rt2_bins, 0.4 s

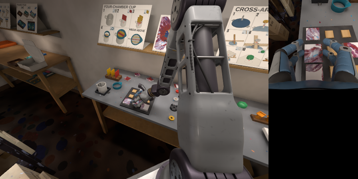R 783 -37 66, 48 49 -72, 72 -70 1, 54, tips 18 -35 146, 18 35 146, -18 35 147, -18 -35 147. Base. Head -20 40. Camera 275 161 625, 72 -26 -64, -35 -94 0

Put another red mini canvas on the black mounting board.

0 127 129 128 128 128 130 146 128 128 128 128 128 128 128 128 128 128 128 128 128 128 128 128 128
